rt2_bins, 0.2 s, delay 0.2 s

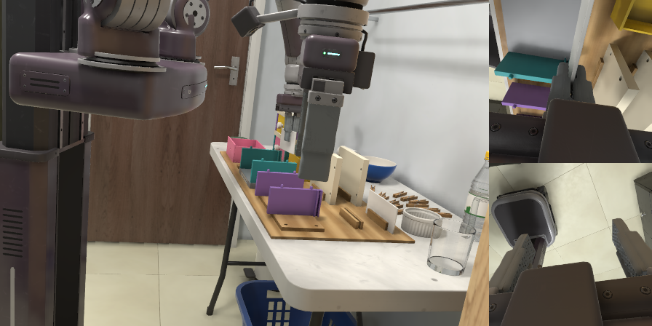R 343 -407 1022, 0 0 -100, 0 -100 0, 94. L 353 469 890, 2 -9 -100, 97 26 0, 7. Base. Camera 299 -908 1124, -5 97 -23, 99 8 11

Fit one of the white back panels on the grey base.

0 128 128 128 128 128 128 0 129 125 123 128 130 128 255 128 128 128
